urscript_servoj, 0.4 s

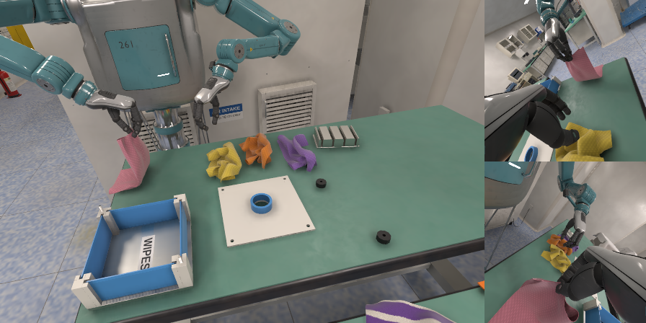R joints 103 35 -125 112 -68 17 145, 380 -37 160, 0 13 -99, 3 99 13, 0, tips 14 38 124, 18 50 125, 3 47 125. L joints 13 59 -34 136 47 -56 7, 344 175 133, 6 -6 -100, -65 75 -8, 32, tips 15 -23 124, 21 -70 125, 4 -70 125. Torso joints 367. Base. Camera 1102 175 503, -81 10 -57, 18 98 -8
servoj([1.7903, 0.6029, -2.1856, 1.9575, -1.1868, 0.2958, 2.5304]) # right
rq_move(255) # right
set_thumb([0.014, 0.038, 0.124]) # right
set_index([0.018, 0.050, 0.125]) # right
set_middle([0.003, 0.047, 0.125]) # right
servoj([0.2248, 1.0242, -0.5861, 2.3700, 0.8189, -0.9699, 0.1211]) # left
rq_move(171) # left
set_thumb([0.015, -0.023, 0.124]) # left
set_index([0.021, -0.070, 0.125]) # left
set_middle([0.004, -0.070, 0.125]) # left
set_torso([0.367])
set_base([0.000, 0.000, 0.0000])

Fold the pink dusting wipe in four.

servoj([1.8426, 0.6922, -2.1813, 2.0026, -1.1590, 0.3823, 2.4932]) # right
rq_move(254) # right
set_thumb([0.017, 0.057, 0.118]) # right
set_index([0.019, 0.035, 0.120]) # right
set_middle([0.004, 0.041, 0.122]) # right
